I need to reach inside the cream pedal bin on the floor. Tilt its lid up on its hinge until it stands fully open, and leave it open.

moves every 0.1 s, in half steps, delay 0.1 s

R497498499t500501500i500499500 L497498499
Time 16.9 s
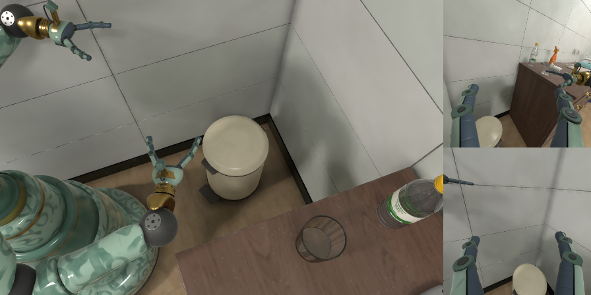C566 R469656323508507599599489493083t500451596i500549597e408653254 L429641373597507475476487404083t500550596i500451597e340660348

R497498499498502501500t500509500i500488500
R498500501495504503500t500512500
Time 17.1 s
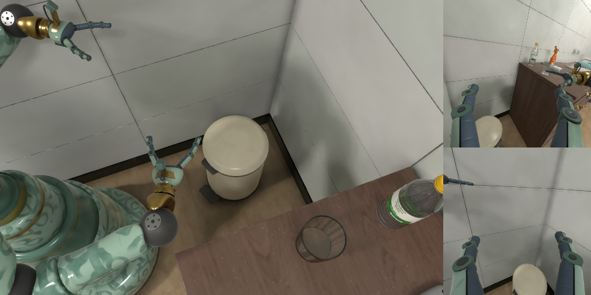C566 R469656323509508599599489492081t500453597i500546597e408652254 L429641373597507475476487404083t500550596i500451597e340660348

R497506507490510506500t500511499i500490499
R497512514483516511500t500508499i500490499
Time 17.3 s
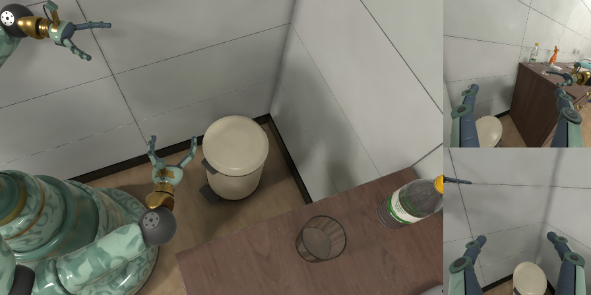C566 R469658324513514598599492488062t500463596i500536597e407652253 L429641373597507475476487404083t500550596i500451597e340660348

R498518520478522514500t500506500i500489500
R500524526476524515500t500506500i500488500
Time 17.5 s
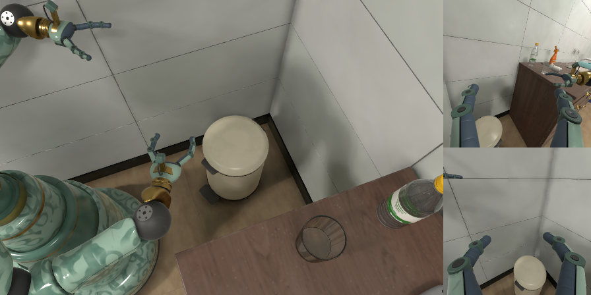C566 R469660326521523595598496480052t500467596i500530597e407651251 L429641373597507475476487404083t500550596i500451597e340660348

R500530531476524515500t500505500i500488500
R499532533476524515500t500506500i500488500e504512521
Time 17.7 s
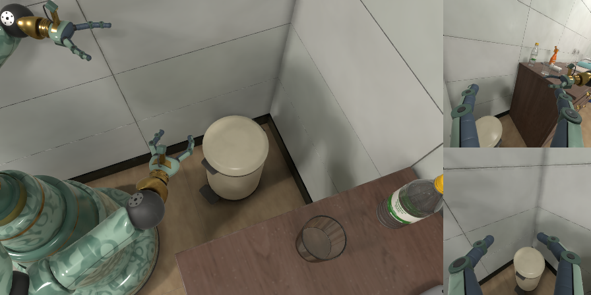C566 R470664330527533590596500471042t500470596i500523597e408651251 L429641373597507475476487404083t500550596i500451597e340660348

R500534538474524516500t500507500i500488500
R501540539474526516500t500508500i500495500
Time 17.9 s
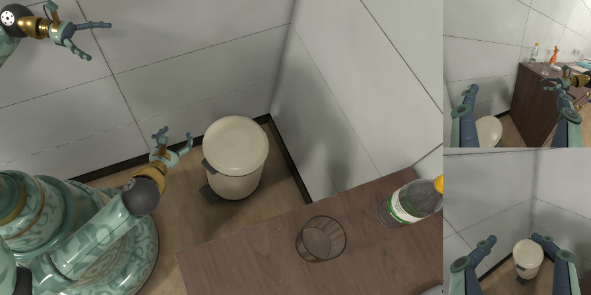C566 R470667333532541586594502465033t500473596i500518597e408653256 L429641373597507475476487404083t500550596i500451597e340660348

R502542541474526516500t500511500i500495500
R501544544474526516500t500512500i500497500
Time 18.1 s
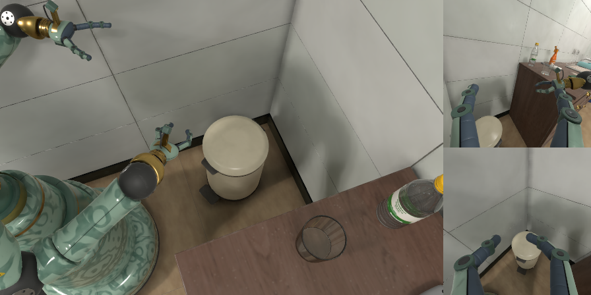C566 R470672338537550578589504455025t500479596i500515597e406657264 L429641373597507475476487404083t500550596i500451597e340660348

R502548546474526516500t500507498i500486495
R503550547474526516500t500504500i500498500
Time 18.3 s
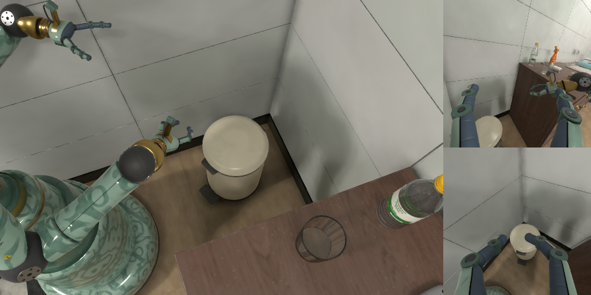C566 R471678343541560569584504446014t500486596i500511596e405660274 L429641373597507475476487404083t500550596i500451597e340660348

R504550549474524516500t500509497i500487495
R503552550474524516500t500517493i500480489
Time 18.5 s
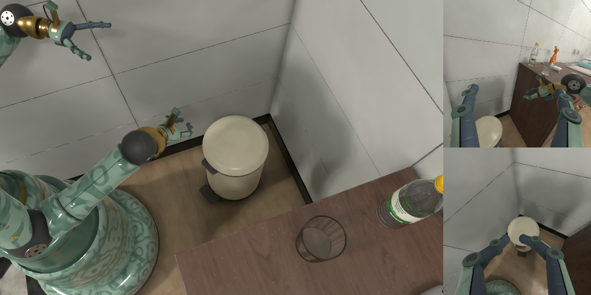C566 R472683348543569559579504438008t500488595i500507595e404661284 L429641373597507475476487404083t500550596i500451597e340660348

R503550547476524515500t500499501i500505502
R503544543480520513500
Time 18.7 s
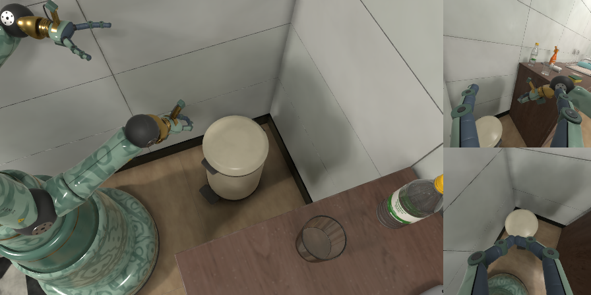C566 R472689353543576549572503431000t500493594i500501593e404661293 L429641373597507475476487404083t500550596i500451597e340660348

R501532532485514509500
R500518519489508505500
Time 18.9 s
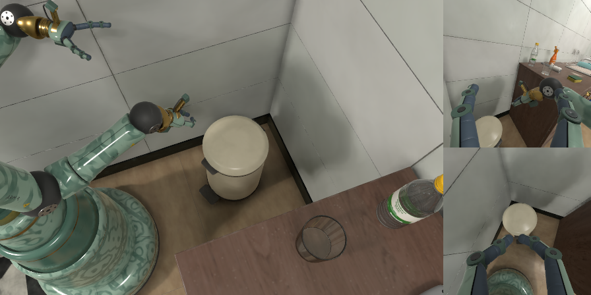C566 R472693357543580541568501427010t500488596i500510597e405661300 L429641373597507475476487404083t500550596i500451597e340660348

R501508509494504501500
R499502503498502501500
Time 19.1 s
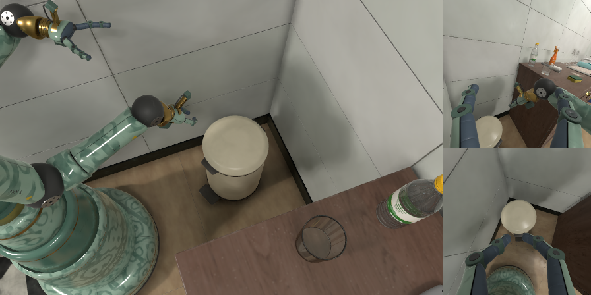C566 R473695359543582538567500426013t500488596i500512597e405660302 L429641373597507475476487404083t500550596i500451597e340660348

hold
hold
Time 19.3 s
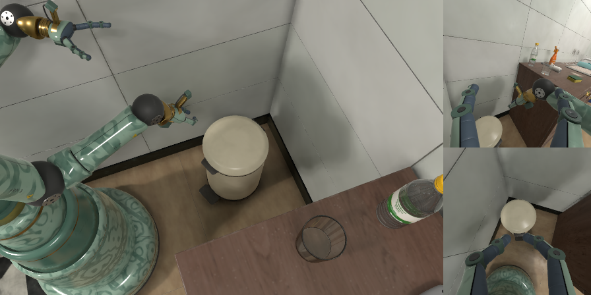C566 R473695359543582538567500426013t500488596i500512597e405660302 L429641373597507475476487404083t500550596i500451597e340660348

hold
hold
R498498497
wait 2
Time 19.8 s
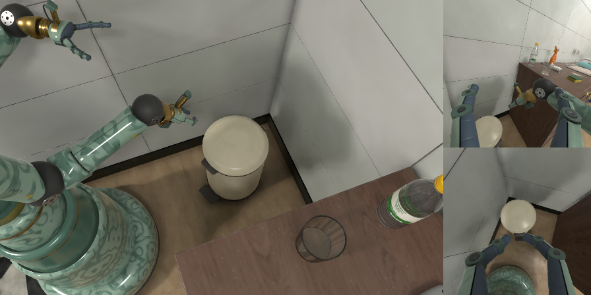C566 R473695358543582538567500426013t500488596i500512597e405660302 L429641373597507475476487404083t500550596i500451597e340660348

hold
R499502498 L499502498
R499508498e503510501 L499508498e501508502
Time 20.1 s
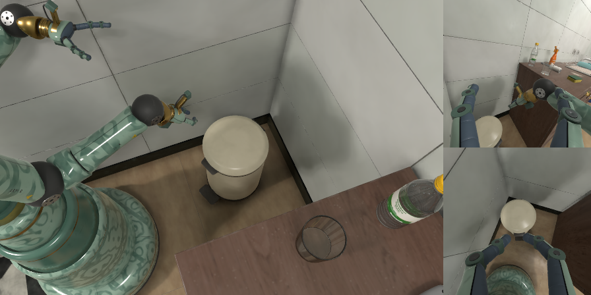C566 R473695358543582538567500426013t500488596i500512597e405660302 L429642373597507475476487404083t500550596i500451597e340660348

R499516498e503520501 L499516498e501518502
R499524498e503528501 L499524498e501528502
